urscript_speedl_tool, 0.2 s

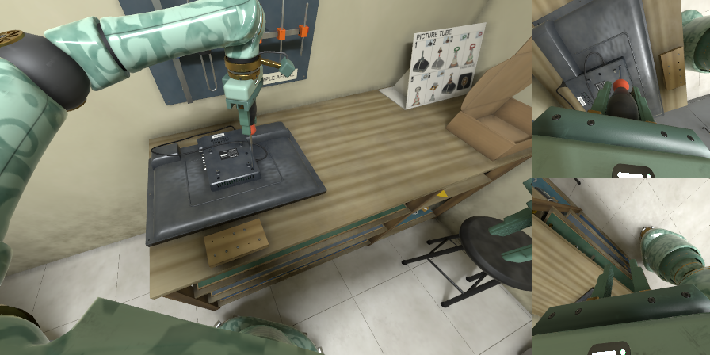R 370 295 101, -1 100 0, -20 0 -98, 30. L -42 305 398, 2 100 -3, -26 -2 -96, 35. Base. Head 11 53. Camera 1263, 0 80 60, 100 0 0

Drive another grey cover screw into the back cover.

speedl(in_tool([0.000, 0.000, 0.000, 0.00, 0.00, 0.00]), a=5) # right
rq_move(186) # right
speedl(in_tool([-0.003, 0.004, 0.001, -0.09, -0.04, 2.24]), a=5) # left
rq_move(255) # left
set_base([0.000, 0.000, 0.00])
set_head([0.00, 0.00])
